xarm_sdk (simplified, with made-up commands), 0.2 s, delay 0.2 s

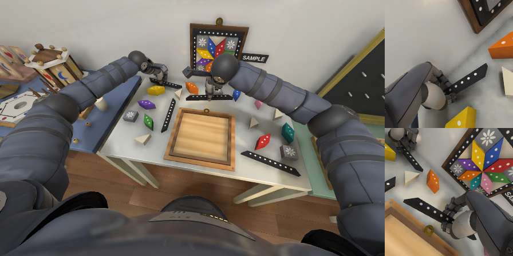R 575 1 85, 1 0 -100, 99 13 1, 14, tips 15 32 124, 24 61 126, 6 62 125, -10 41 57, -21 40 52. L 721 255 18, 10 -2 -99, -97 21 -10, 5, tips 15 -34 124, 15 -63 125, 6 -44 64, -10 -41 57, -22 -41 52. Base. Camera 121 10 491, 56 8 -83, 14 -99 0
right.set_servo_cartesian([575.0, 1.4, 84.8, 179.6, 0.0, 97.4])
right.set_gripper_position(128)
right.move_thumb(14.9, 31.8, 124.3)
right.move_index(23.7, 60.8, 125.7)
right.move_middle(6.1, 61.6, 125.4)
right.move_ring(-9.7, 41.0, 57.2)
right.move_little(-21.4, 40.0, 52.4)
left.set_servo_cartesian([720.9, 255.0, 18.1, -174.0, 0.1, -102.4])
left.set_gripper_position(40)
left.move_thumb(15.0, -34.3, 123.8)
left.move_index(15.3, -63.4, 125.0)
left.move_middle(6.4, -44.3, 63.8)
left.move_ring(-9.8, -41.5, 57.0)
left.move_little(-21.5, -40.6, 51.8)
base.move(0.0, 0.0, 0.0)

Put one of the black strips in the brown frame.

right.set_servo_cartesian([538.1, -18.8, 89.3, 179.5, -0.3, 115.9])
right.set_gripper_position(5)
right.move_thumb(16.1, 45.2, 120.6)
right.move_index(23.1, 52.7, 122.8)
right.move_middle(5.5, 55.3, 122.5)
right.move_ring(-10.7, 42.6, 55.8)
right.move_little(-21.5, 41.4, 51.3)
left.set_servo_cartesian([720.8, 255.1, 18.3, -174.0, 0.1, -102.4])
left.set_gripper_position(0)
left.move_thumb(16.0, -45.8, 120.4)
left.move_index(16.9, -53.1, 122.0)
left.move_ring(-10.7, -42.6, 55.9)
left.move_little(-21.6, -41.8, 50.6)
